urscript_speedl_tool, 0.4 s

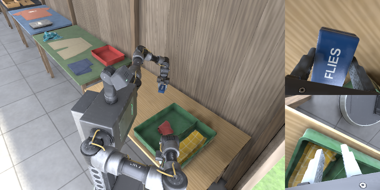R 143 1070 586, 3 98 17, -99 0 13, 32. L 201 1112 1369, 0 100 1, 95 0 -31, 58. Base. Camera 1252, 1 66 75, 100 -1 0

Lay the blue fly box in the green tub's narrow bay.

speedl(in_tool([0.000, 0.000, 0.000, 0.00, 0.00, 0.00]), a=5) # right
rq_move(182) # right
speedl(in_tool([-0.195, 0.128, -0.010, -0.01, 0.01, 0.22]), a=5) # left
rq_move(146) # left
set_base([0.000, 0.000, 0.000])
